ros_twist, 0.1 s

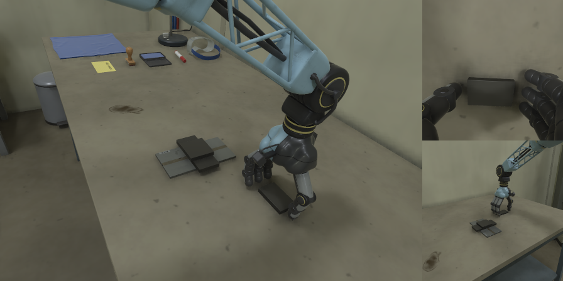R 951 -138 858, 0 2 -100, -1 100 2, 96, tips 0 -62 176, 30 58 178, 0 58 178, -30 58 178. Camera 559 -428 1315, 46 67 -58, 86 -51 9

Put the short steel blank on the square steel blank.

twist: {linear: {x: -0.002, y: 0.004, z: -0.030}, angular: {x: 0.00, y: 0.00, z: 0.00}}
gripper: {position: 0.097}
thumb: {thumb_x: 0.000, thumb_y: 0.000, thumb_z: 0.000}
index: {index_x: 0.000, index_y: 0.000, index_z: 0.000}
middle: {middle_x: 0.000, middle_y: 0.000, middle_z: 0.000}
ring: {ring_x: 0.000, ring_y: 0.000, ring_z: 0.000}
